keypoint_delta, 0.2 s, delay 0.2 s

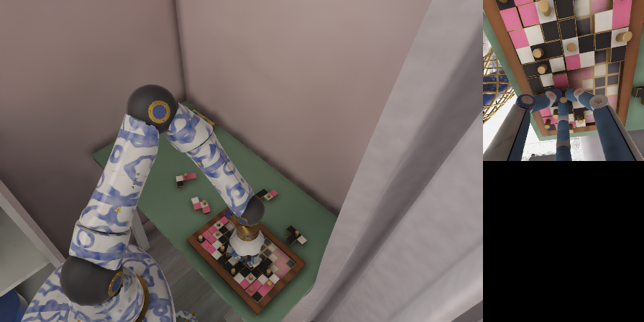R 41 972 447, 0 100 -1, 100 0 7, 7, tips 0 -12 146, 10 6 146, -10 5 147. Base. Camera 1784, 2 77 64, 100 -3 0

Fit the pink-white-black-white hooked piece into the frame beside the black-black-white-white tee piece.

R500508501506500501492500500t500508496i490495494m509494495 B500500500
